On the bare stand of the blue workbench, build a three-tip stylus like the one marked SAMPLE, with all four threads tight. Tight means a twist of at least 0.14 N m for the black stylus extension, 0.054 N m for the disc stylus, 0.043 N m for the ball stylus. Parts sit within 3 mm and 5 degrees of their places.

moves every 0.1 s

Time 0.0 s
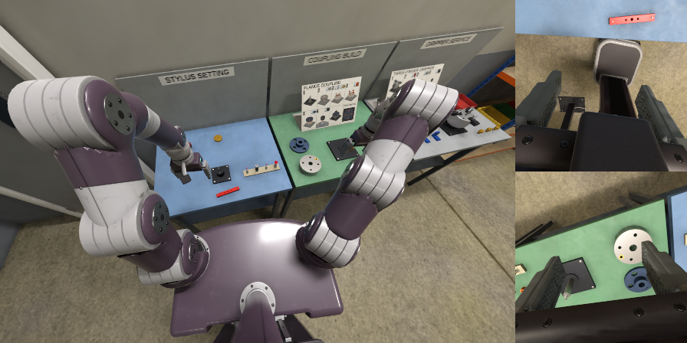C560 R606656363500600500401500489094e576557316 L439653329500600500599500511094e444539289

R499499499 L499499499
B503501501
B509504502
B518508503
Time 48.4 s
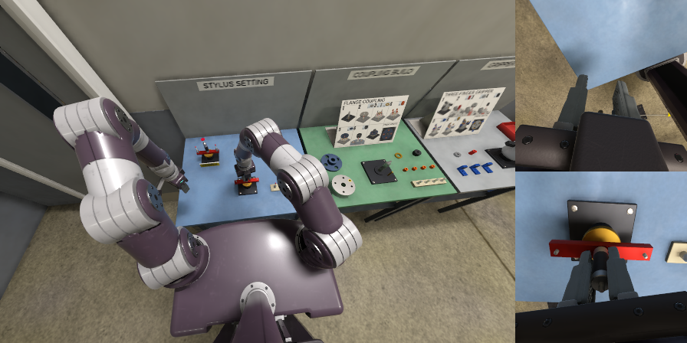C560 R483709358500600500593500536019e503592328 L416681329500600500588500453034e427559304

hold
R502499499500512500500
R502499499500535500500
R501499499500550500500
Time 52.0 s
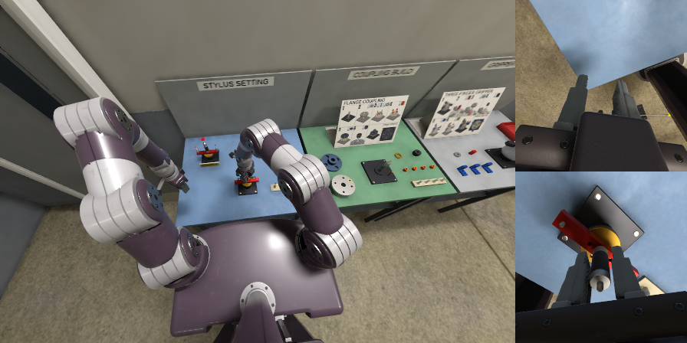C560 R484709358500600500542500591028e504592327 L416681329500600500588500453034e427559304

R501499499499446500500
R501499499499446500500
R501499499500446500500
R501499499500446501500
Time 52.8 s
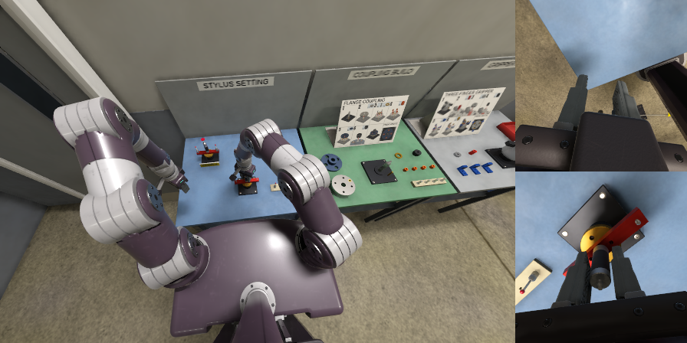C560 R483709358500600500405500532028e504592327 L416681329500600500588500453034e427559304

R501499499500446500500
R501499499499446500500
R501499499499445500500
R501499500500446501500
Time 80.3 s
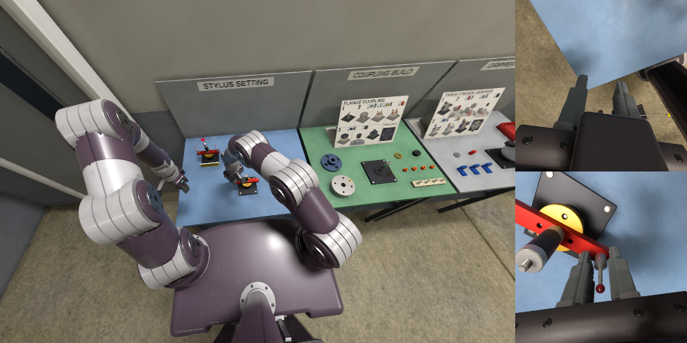C560 R469713356500600500441500419022e496600324 L416682329500600500588500453034e427559304

R502499499500446500500
R501499499500446500500
R501499499500446500500
R501499499500446500500
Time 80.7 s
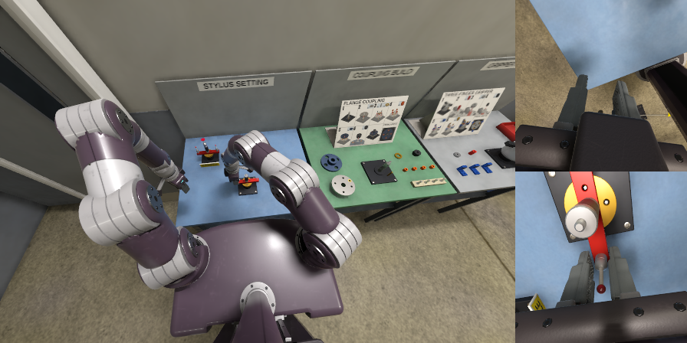C560 R469713355500600500521500402022e496600323 L416682329500600500588500453034e427559304

R501499499500447500500
R501499499500446500500
R501499499500446500500
R501499499499445500500
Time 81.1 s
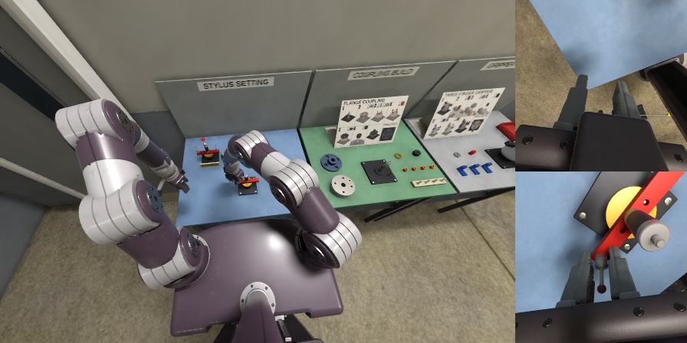C560 R469713355500600500586500450022e496600323 L416682329500600500588500453034e427559304

R501499499499446500500
R501499499500446501500
R501499499500446501500
R501499500500450500500
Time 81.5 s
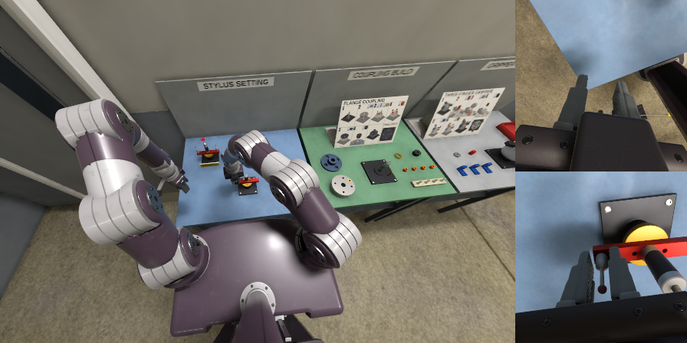C560 R469713355500600500595500530022e496600323 L416682329500600500588500453034e427559304

R501499500500469500500
hold
R502499499500499500500
hold
R501499499500500500478
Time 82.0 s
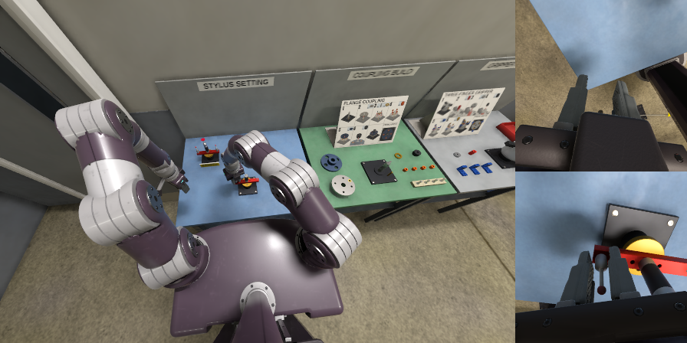C560 R469713356501600500588499547022e496600324 L416682329500600500588500453034e427559304

hold
hold
hold
R501499499500504501500
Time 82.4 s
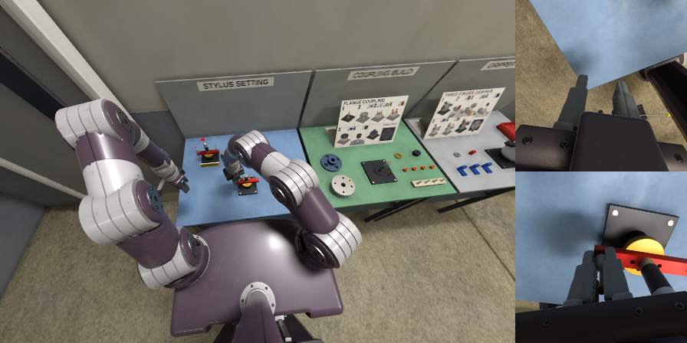C560 R469713356501600500588499547013e496600323 L416682329500600500588500453034e427559304

R501499499500524501500
R501499499501544500500
R501499499501552500500
R501499499500554500500
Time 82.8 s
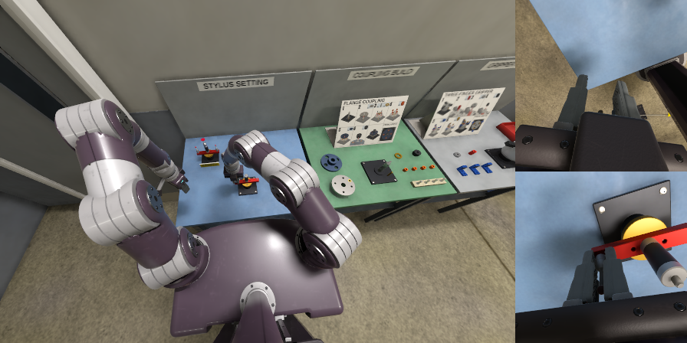C560 R469713356500600500600500493013e496600323 L416682329500600500588500453034e427559304

R500499499500555500500
R500499499501554500500
R500499499501554500500
R500499499500554500500
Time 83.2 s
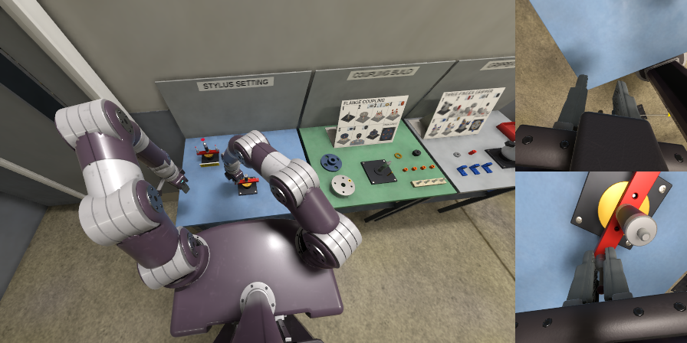C560 R469713356500600500561500421013e496600323 L416681329500600500588500453034e427559304

R500499499500554500500
R500499499500554500500
R500499499500554500500
R500499499501554500500
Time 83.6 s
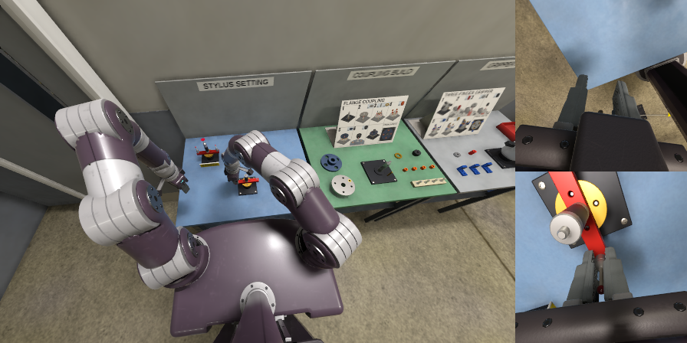C560 R469713355500600500482500402012e496600324 L416681329500600500588500453034e427559304

R500499500501554500500
R500499500500554500500
R500499500500554500500
R500499500501555500500
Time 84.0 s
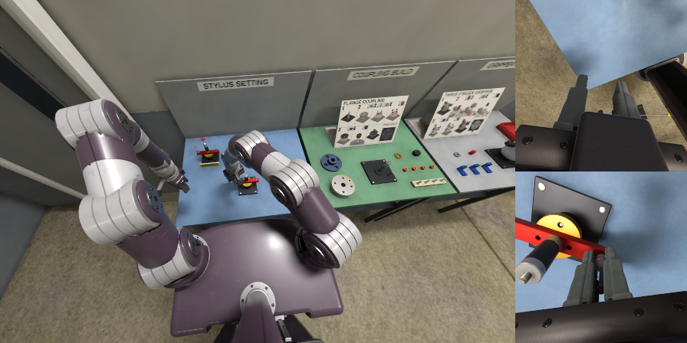C560 R469713356500600500415500447012e496600324 L416681329500600501588500453034e427559304

R500499500501555500500
R500499500501554500500
R500499500501553500500
R501499500501554500500
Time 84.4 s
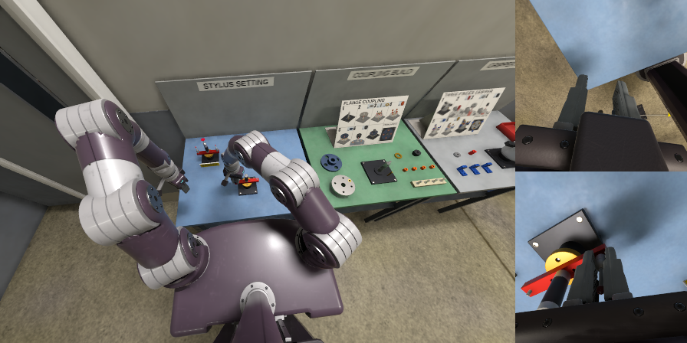C560 R469713355500600500404500528012e496600323 L416682329500600500588500453034e427559304

R501499500501554500500
R501499500501554500500
R501499500501555500500e498498503 Le500500499
R501499500501554500500
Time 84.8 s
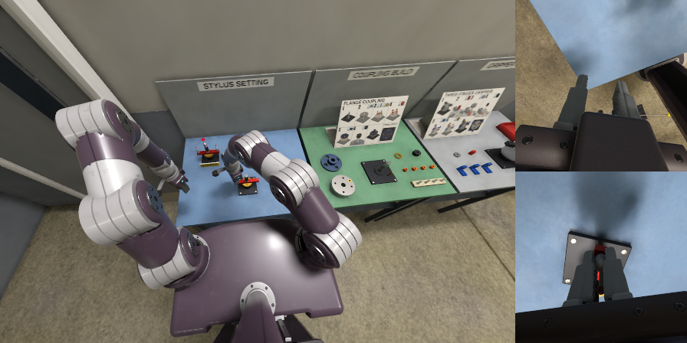C560 R469713355500600500457500590012e496600324 L416682329500600501588500453034e427559304

R501499500501554500500
R501499500501554500500
R501499499501554500500
R501499499501551500515
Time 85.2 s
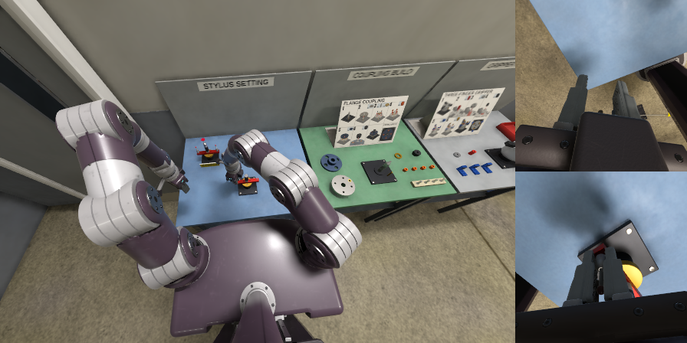C560 R469713356500600500539500592012e496599324 L416682329500600500588500453034e427560304

R501499499500530500509
R501499499500510500500
hold
R501499499501498500500
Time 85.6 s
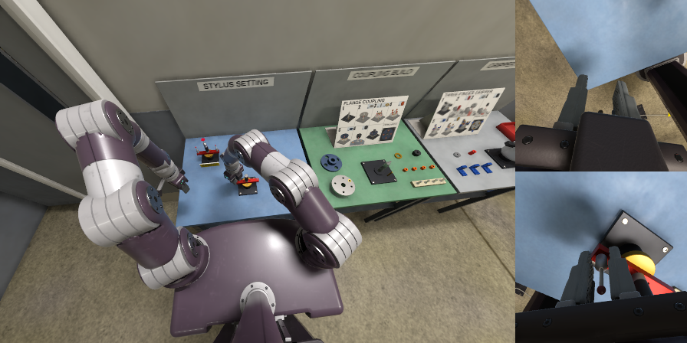C560 R469713356500600500562500578021e496599324 L416682329500600500588500453034e427560304

R502499499500492500500
R502499498500483500500
R502500499500467500500
R501500499500453500500
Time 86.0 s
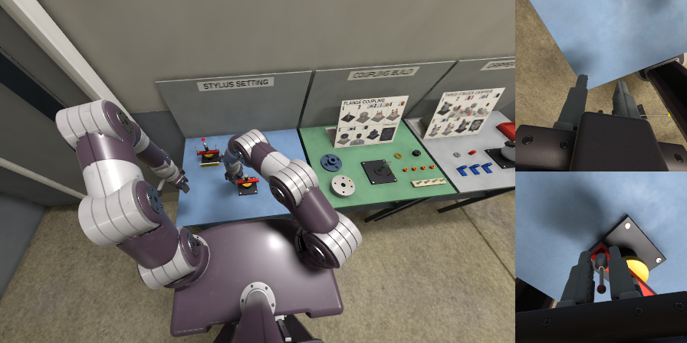C560 R469713355500600500537500593021e496599324 L416682329500600500588500453034e427560304

R501499499500448500500
R501499499500447500500
R501499499500447500500
R501499499499447500500
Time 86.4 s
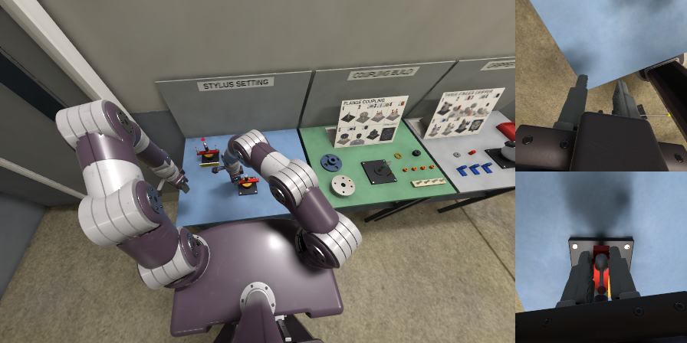C560 R469713355500600501459499591021e496599324 L416682329500600500588500453034e427560304

R501499499499447500500
R501499499500448500500
R501499499500447500500
R502499499500447500500
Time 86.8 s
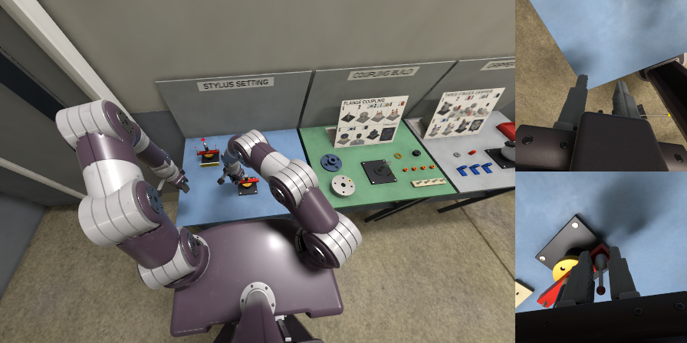C560 R469713355500600501405500532021e496600324 L416682329500600500588500453034e427560304

R502499499499447500500
R501499499499447500500
R501499500500447501500
R501499499500448500500
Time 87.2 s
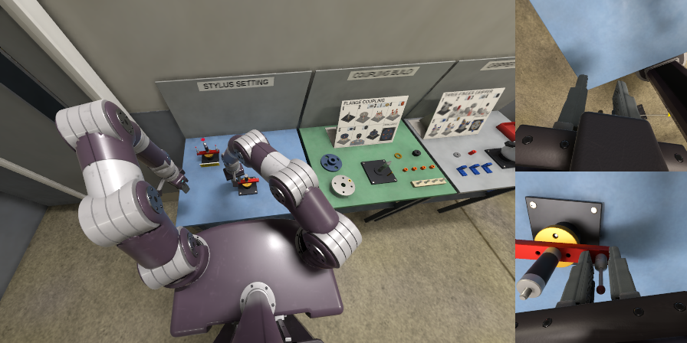C560 R469713355500600500412500452021e496599324 L416682329500600500588500453034e427560304

R501499499500448500500
R501499499500447500500
R501499499500447500500
R501499499500447500500
